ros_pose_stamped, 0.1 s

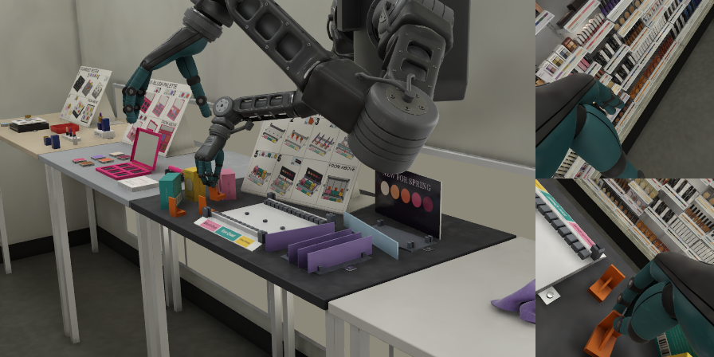R 397 -605 75, 0 0 -100, 66 75 0, 0, tips 15 39 123, 23 54 125, 6 53 125, -10 40 60. L 461 301 433, 0 0 -100, -100 0 0, 96, tips 15 12 123, 21 -106 124, 4 -106 125, -12 -107 122. Base. Camera 398 1477 617, -8 -97 -25, -100 9 -4
right_pose: {position: {x: 0.3970, y: -0.6054, z: 0.0754}, orientation: {x: 0.352, y: 0.936, z: 0.000, w: 0.002}}
right_gripper: {position: 0.0000}
right_thumb: {thumb_x: 0.0154, thumb_y: 0.0393, thumb_z: 0.1233}
right_index: {index_x: 0.0228, index_y: 0.0541, index_z: 0.1251}
right_middle: {middle_x: 0.0059, middle_y: 0.0531, middle_z: 0.1246}
right_ring: {ring_x: -0.0100, ring_y: 0.0402, ring_z: 0.0600}
left_pose: {position: {x: 0.4606, y: 0.3010, z: 0.4328}, orientation: {x: 0.707, y: -0.707, z: 0.000, w: 0.000}}
left_gripper: {position: 0.0960}
left_thumb: {thumb_x: 0.0151, thumb_y: 0.0120, thumb_z: 0.1231}
left_index: {index_x: 0.0211, index_y: -0.1057, index_z: 0.1242}
left_middle: {middle_x: 0.0040, middle_y: -0.1062, middle_z: 0.1253}
left_ring: {ring_x: -0.0125, ring_y: -0.1069, ring_z: 0.1215}
base: {forward: 0.0000, left: 0.0000, turn_left: 0.000}

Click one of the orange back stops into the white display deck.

right_pose: {position: {x: 0.3784, y: -0.5654, z: 0.0919}, orientation: {x: 0.395, y: 0.919, z: 0.001, w: -0.002}}
right_thumb: {thumb_x: 0.0165, thumb_y: 0.0516, thumb_z: 0.1185}
right_index: {index_x: 0.0216, index_y: 0.0477, index_z: 0.1228}
right_middle: {middle_x: 0.0061, middle_y: 0.0473, middle_z: 0.1216}
right_ring: {ring_x: -0.0100, ring_y: 0.0413, ring_z: 0.0574}
left_pose: {position: {x: 0.4604, y: 0.3012, z: 0.4327}, orientation: {x: 0.707, y: -0.707, z: 0.000, w: 0.000}}
base: {forward: 0.0001, left: 0.0000, turn_left: 0.000}
